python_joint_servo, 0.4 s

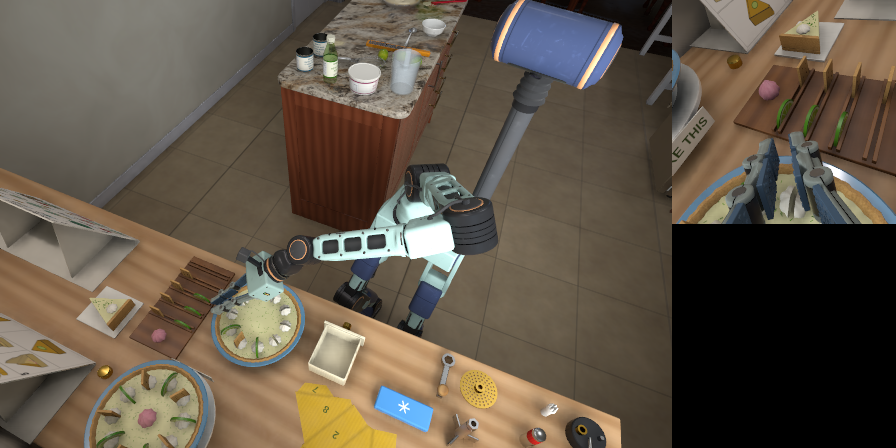R joints -42 56 -75 118 120 23 111, 609 -242 95, 60 -52 -61, -65 -76 0, 14. Torso joints 301. Base. Camera 806 234 979, -51 -35 -78, -60 80 3
arm.servo_j([-0.736, 0.977, -1.312, 2.060, 2.099, 0.404, 1.931])
arm.gripper.move(0.014)
torso.move(0.301)
base.move(0.000, 0.000, 0.000)

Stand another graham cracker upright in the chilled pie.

arm.servo_j([-0.431, 0.734, -0.909, 1.925, 1.830, -0.089, 2.141])
